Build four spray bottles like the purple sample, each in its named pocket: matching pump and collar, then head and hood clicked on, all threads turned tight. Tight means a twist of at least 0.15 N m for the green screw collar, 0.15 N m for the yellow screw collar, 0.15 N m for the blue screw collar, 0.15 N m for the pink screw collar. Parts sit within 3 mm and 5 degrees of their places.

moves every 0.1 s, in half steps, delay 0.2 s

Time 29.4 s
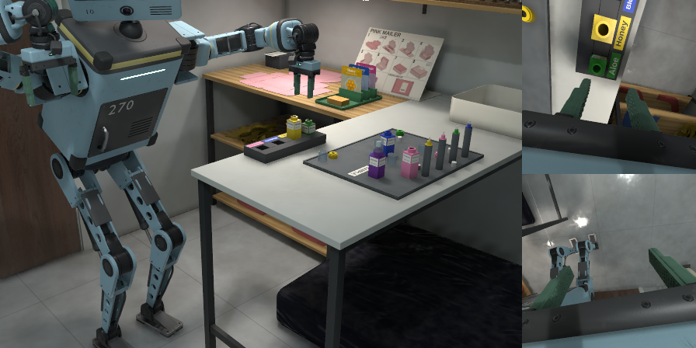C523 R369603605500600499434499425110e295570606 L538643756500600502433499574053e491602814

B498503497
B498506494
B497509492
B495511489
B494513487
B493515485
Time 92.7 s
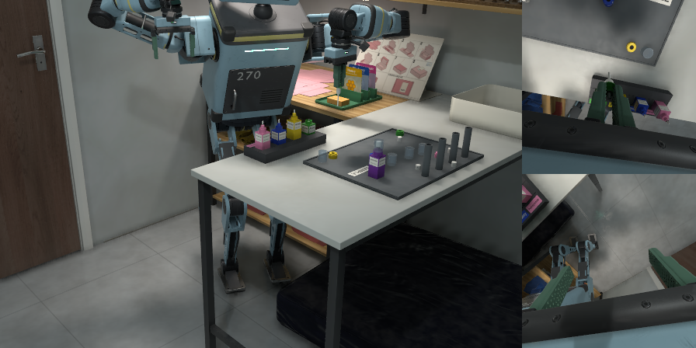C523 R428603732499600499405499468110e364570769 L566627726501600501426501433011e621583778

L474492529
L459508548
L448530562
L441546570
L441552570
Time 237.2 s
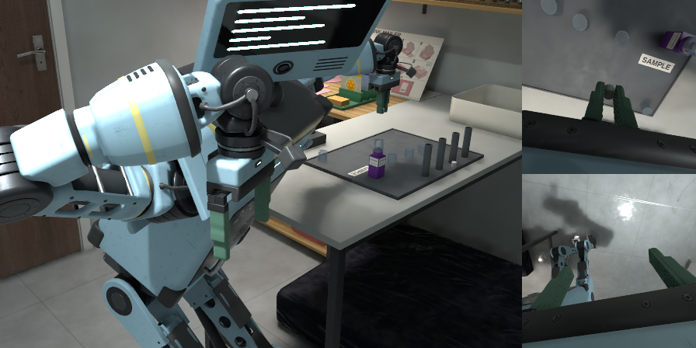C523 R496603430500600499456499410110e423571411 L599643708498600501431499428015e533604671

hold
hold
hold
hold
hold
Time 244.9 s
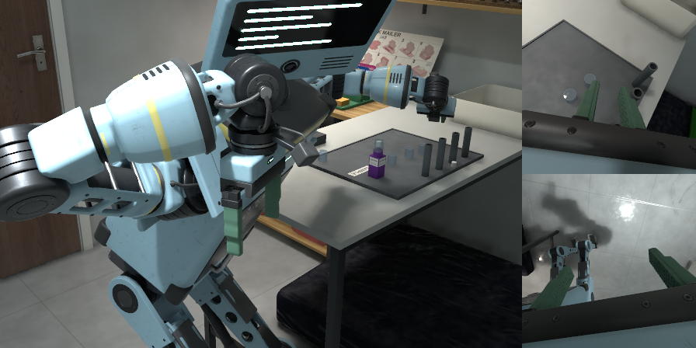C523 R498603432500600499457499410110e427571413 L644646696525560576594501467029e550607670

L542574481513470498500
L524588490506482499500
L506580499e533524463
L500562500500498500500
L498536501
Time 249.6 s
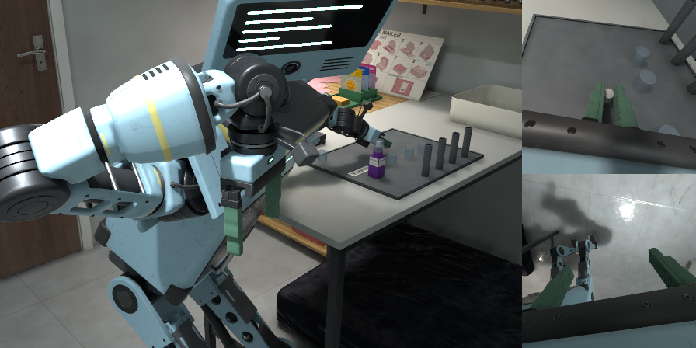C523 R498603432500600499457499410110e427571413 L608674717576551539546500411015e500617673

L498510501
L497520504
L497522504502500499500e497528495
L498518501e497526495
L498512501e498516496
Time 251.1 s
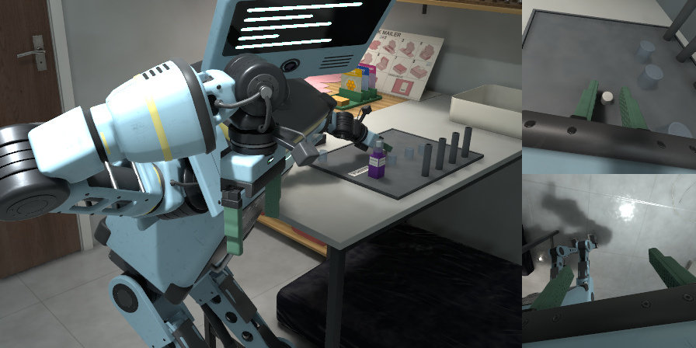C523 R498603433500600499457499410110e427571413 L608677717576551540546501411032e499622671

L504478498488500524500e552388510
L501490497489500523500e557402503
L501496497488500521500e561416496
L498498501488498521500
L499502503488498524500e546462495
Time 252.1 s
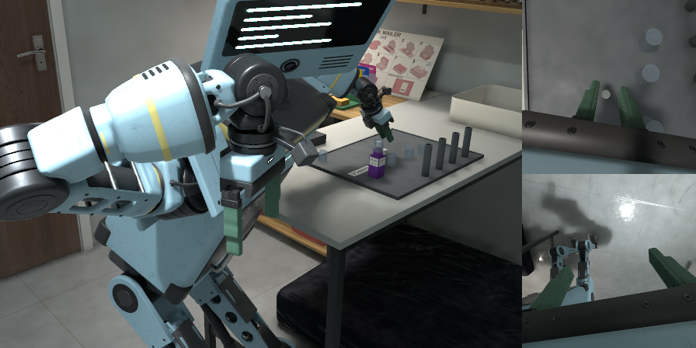C523 R498603432500600499457499410110e427571413 L607670718542588523546501411029e521588674

L494502496479500542500
L494506496481500539500
L494514496485500532500
L496522497489500523500
L497524499495500512500
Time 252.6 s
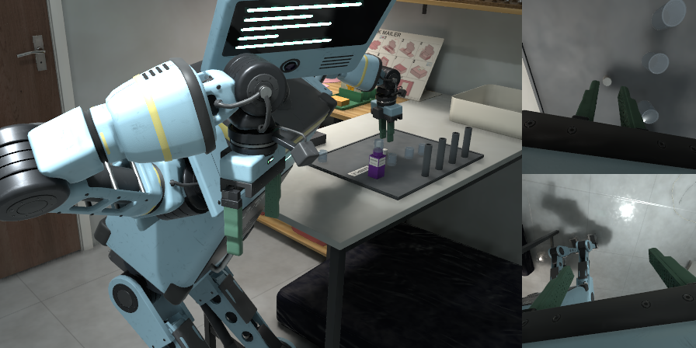C523 R498603432500600499457499410110e427571413 L606670717506600504545501411029e540595672

L498514501498500505500
hold
hold
L500518504502498499500
L501534506
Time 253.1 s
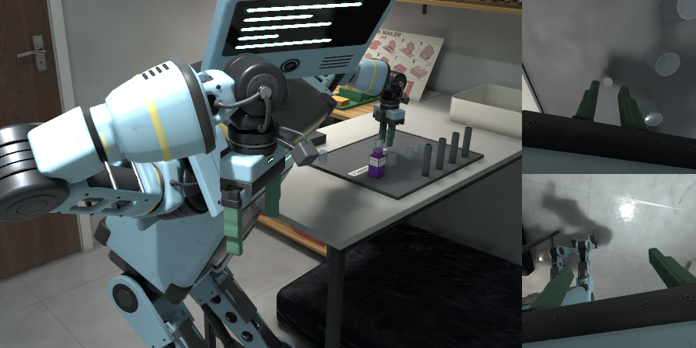C523 R498603432500600499457499410110e427571413 L606674717497600500545501411029e549600670

L501536502
L500528500
L498518501
L500510500
hold
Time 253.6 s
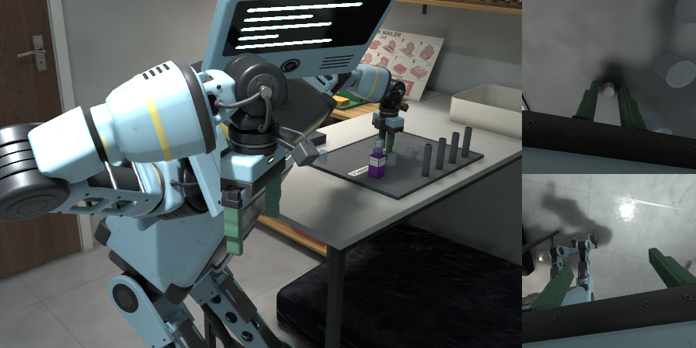C523 R498603432500600499457499410110e427571413 L606681717498600500546502411029e551603670

hold
L500500500500500500479
hold
hold
hold
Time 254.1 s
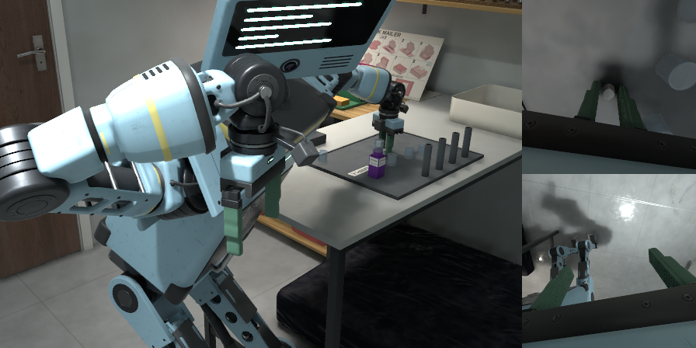C523 R498603432500600499457499410110e427571413 L606682717498600500546501411019e552603669

hold
hold
L499478498
L498454492
L498438465499500498500
L497432437499502498500e439456517
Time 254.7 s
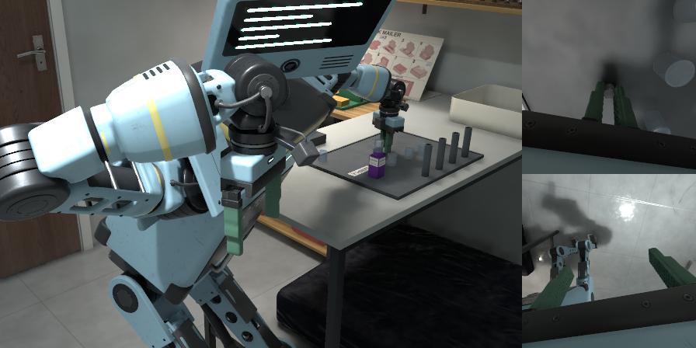C523 R498603432500600499457499410110e427571413 L606679717498600501546502411015e551602670

L496442412500504500500e437456512
L498458394500504500500
L497472383498506501500
L496478381
L496482381497504499500
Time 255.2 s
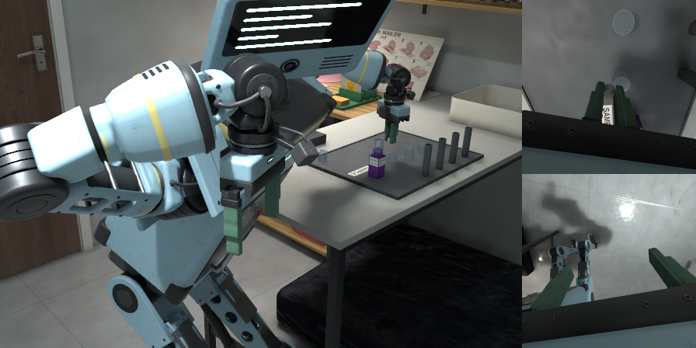C523 R498603432500600499457499410110e427571413 L605664695499600502543502410015e536590673

L496482381497506499500e484488499
L496482381498506501500e496496500
L495482379498504501500e505496497
L496482381498504501500e514500497
L496480381498506501500e520506499
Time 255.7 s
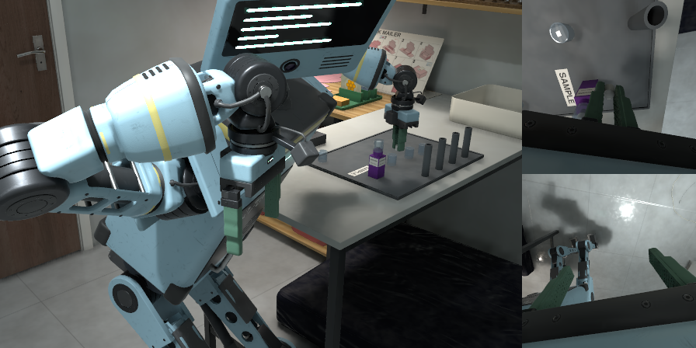C523 R498603432500600499457499410110e427570413 L604659663499600502539502408015e531584672

L496480381498506501500e532510497
L494482382498504501500e543520496
L495482379498504501500e554532495
L496480381498504501500e565546492
L494482382498506501500
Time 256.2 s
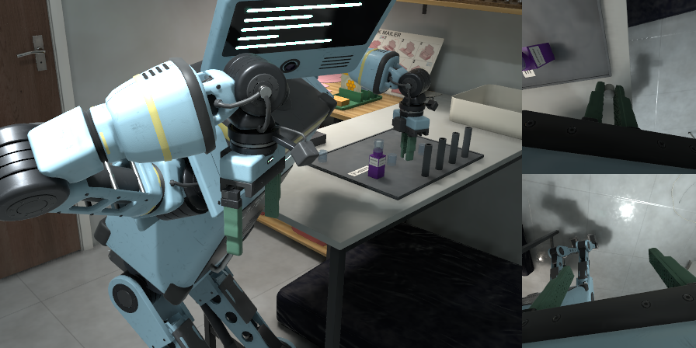C523 R498603432500600499457499410110e427571413 L603653631499600501535502406015e538586671

L494482382
L494482382501504502500
L494480382501506502500
L497480383498506501500
L496482381498504501500e602558409
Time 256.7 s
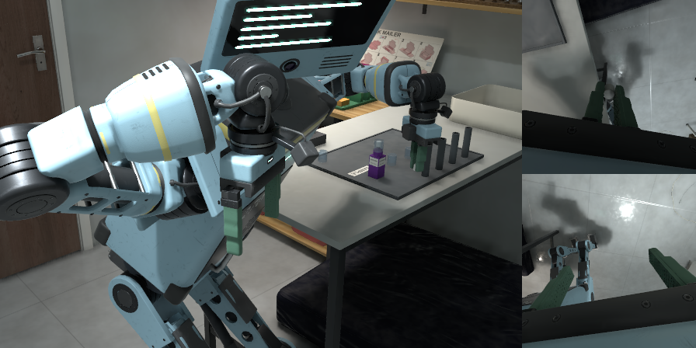C523 R498603432500600499457499410110e427571413 L602648599499600502530502405015e561603665

L495480379500504500500e595518400
L494478382500506500500e582484401
L494480382500506500500e570466404
L494480382500506500500e560450405
L494482382e549436401
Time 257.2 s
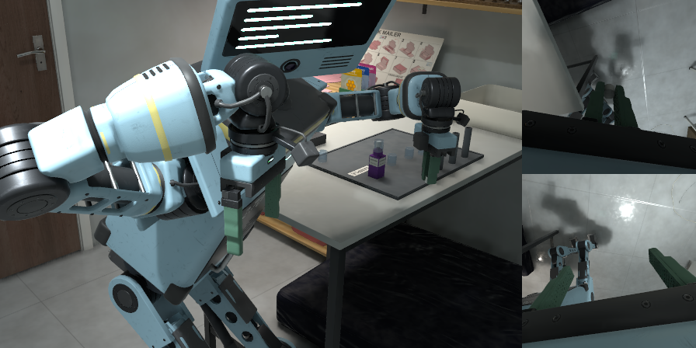C523 R498603432500600499457499410110e427570413 L601643566500600502526502403015e588615639

L495482384499504498500e538438398
L495488393499506498500e529464402
L496496408e519472417
L497506432498502501500e510478444
L500512460e504492469
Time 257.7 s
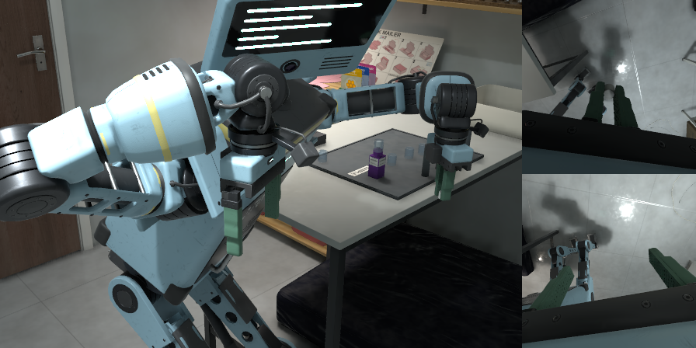C523 R498603432500600499457499410110e427571413 L600639536500600502521502402015e601601612

L500510482e502498486
L499504494
hold
hold
hold
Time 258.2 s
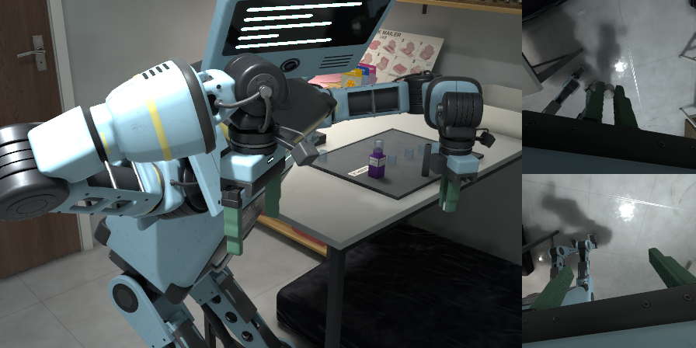C523 R498603432500600499457499410110e427570413 L600641528500600502521502402015e602598602

B497500499
B492502499
B486503498
B481505496
B475506495
B470508494
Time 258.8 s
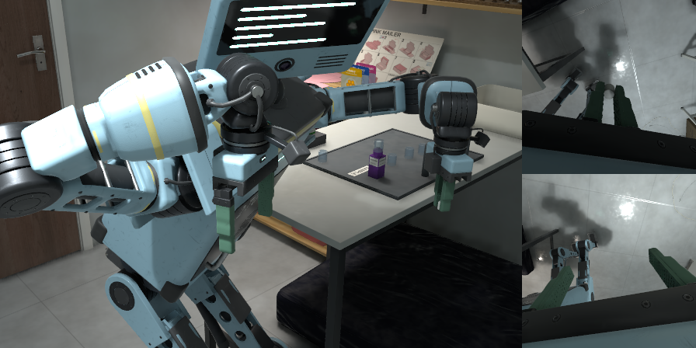C523 R494603435500600499457499410110e424571415 L596641530500600502520502402015e600598604

B465509494
B461510493
B456511492
B452512490
B447513490
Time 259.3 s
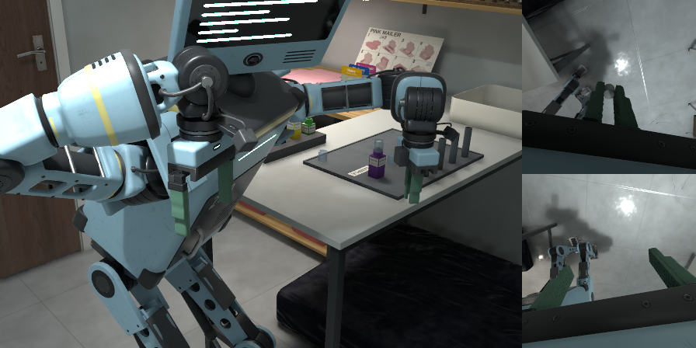C523 R477603447500600499454499411110e408571428 L581641539500600502518502402015e588598613

B444514490
B441515489
B438516488
B436516488
B433516487
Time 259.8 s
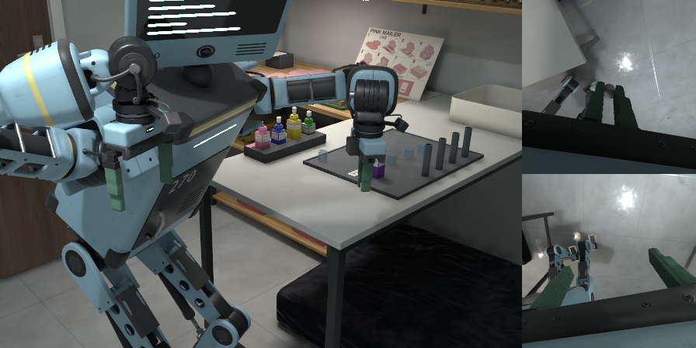C523 R449603467500600499451499413110e380571450 L557641555500600502514502401015e567598628

B432517487
B431518487
B430518487
B429518486
B429518486
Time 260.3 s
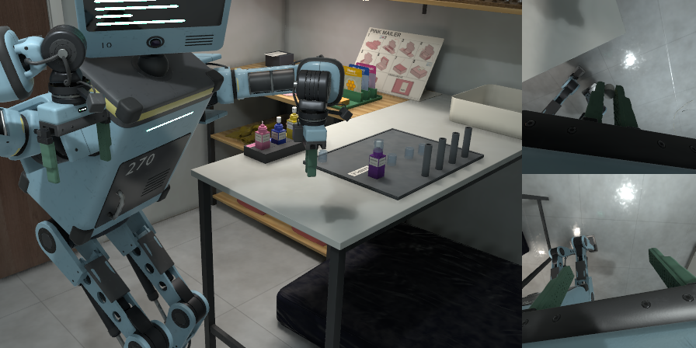C523 R416603493500600499447499415110e347571480 L528641576500600502509502400015e542598648

B429518487
B430518487
B431517487
B433517487
B436516488
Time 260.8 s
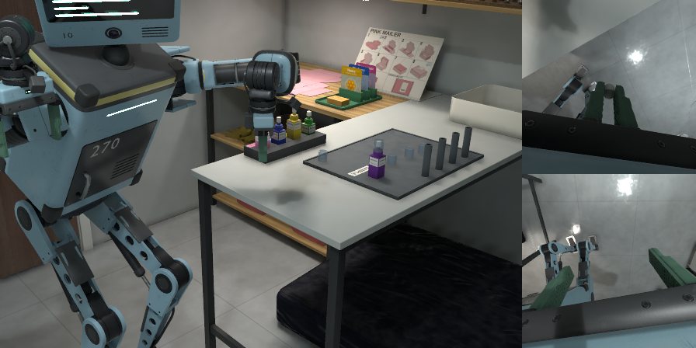C523 R383603523500600499442499418110e313571512 L499641599500600502504502400015e517598670

B439515488
B442515489
B445514490
B449513490
B453512491
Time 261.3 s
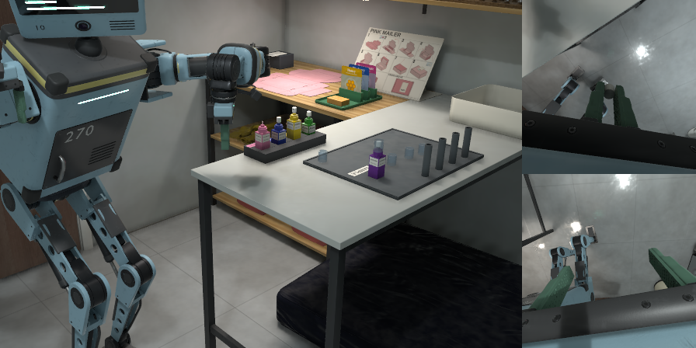C523 R355603550500600499439499421110e284571543 L475641621500600502499502400015e495598691

B457511492
B461509493
B466508493
B472507495
B477506496
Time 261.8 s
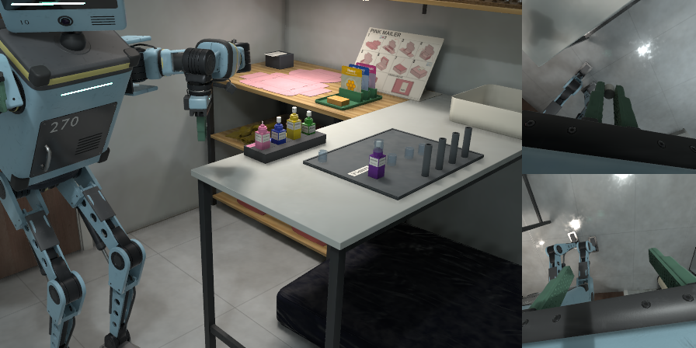C523 R336603570500600499436499423110e265571566 L458641637500600502496502400015e480598707

B482504497
B488503497
B493502498
hold
B500501500
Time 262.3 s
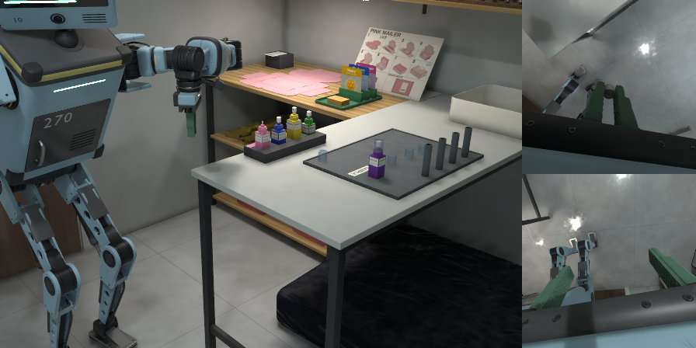C523 R328603578500600499435499424110e256571577 L451640644501600501495502400015e473598715

B501504500
B500506499
B500508498
L501500502 B500511498
B500513498
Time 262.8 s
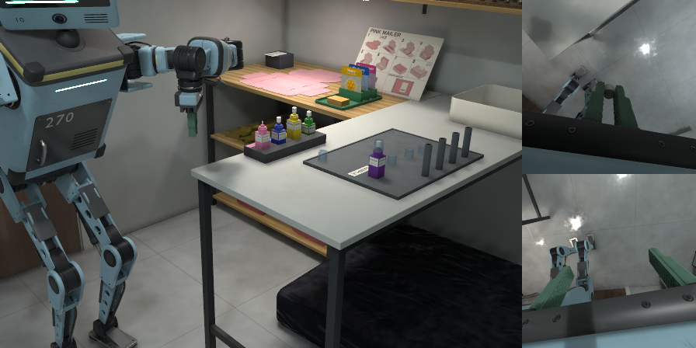C523 R330603579500600499435499424110e256571579 L452641645500600502494502400015e474598716

B500515497
B500517496
B500518496
B500520496
B501522496
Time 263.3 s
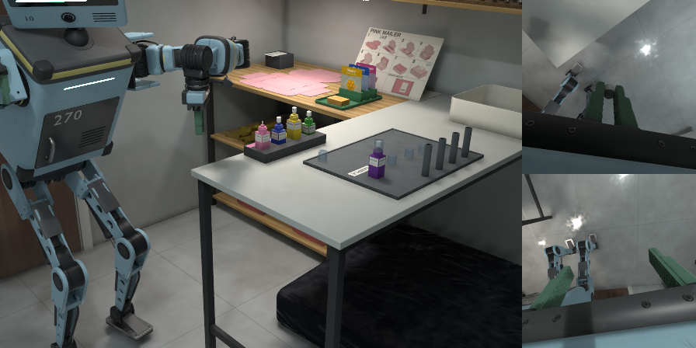C523 R334603586500600499434499425110e260571585 L457641650500600502493502400015e479598720

B501524495
B501526495
B500528495
B500529494
B501530494
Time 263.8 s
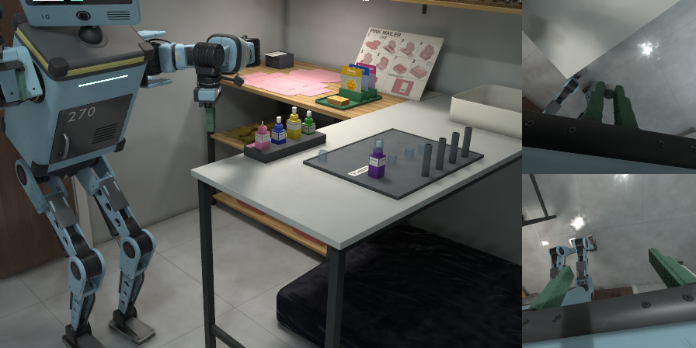C523 R340603595500600499433499426110e266571596 L465641657500600502492502400015e488598727

B501532494
B501533494
B501534493
B501535493
B500536493
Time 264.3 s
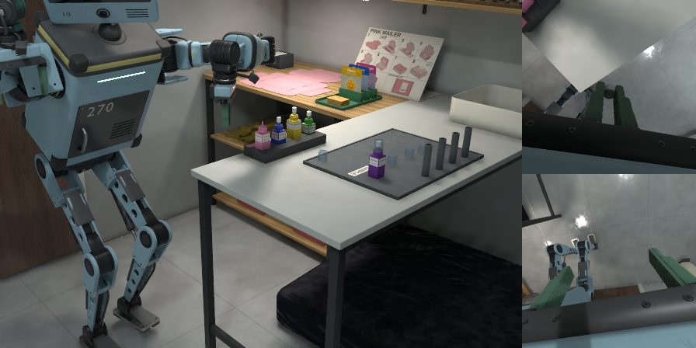C523 R350603608500600499431499428110e276571610 L476641667500600502489502401015e500598736

B500537492
B501538492
B501539492
B501540492
B501540492
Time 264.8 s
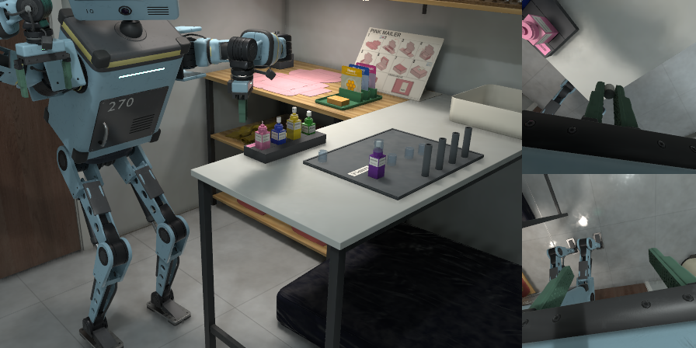C523 R361603623500600499429499430110e286571627 L489641678501600502486502401015e515598746

B501540492
B501540492
B501540492
B501540493
B501540493
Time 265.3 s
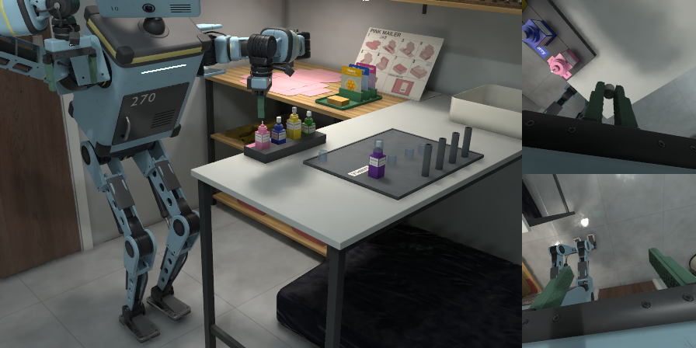C523 R374603638500600499427499432110e299571645 L503641690501600502483502401015e531598757

B501539492
B501539492
B501539492
B501538492
B501538492
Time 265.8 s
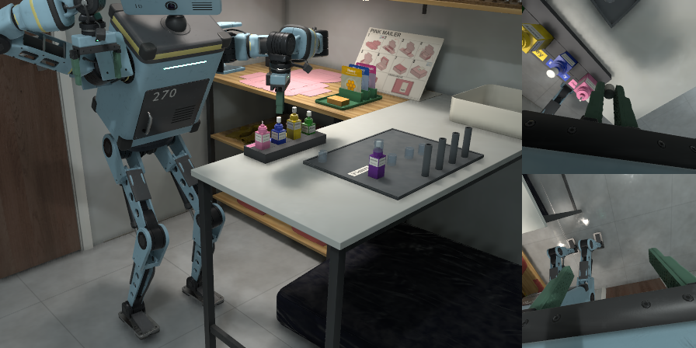C523 R387603653500600499425499434110e313571662 L518641701501600502480502402015e548598768

B501537493
B501536493
B501535493
B500533493
B500532494
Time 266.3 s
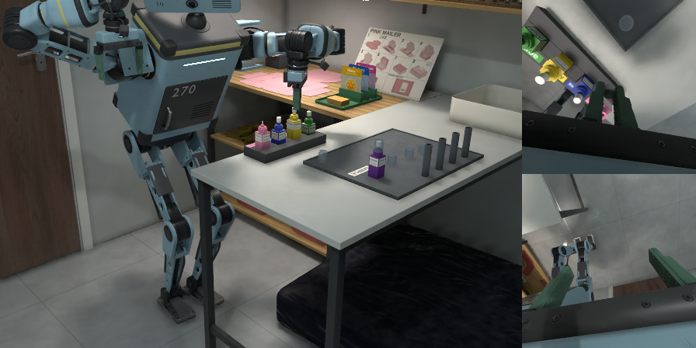C523 R400603667500600499423499436110e326571678 L532641711501600502478502403015e564598777

B501531494
B501530494
B501528494
B500526495
B500524495
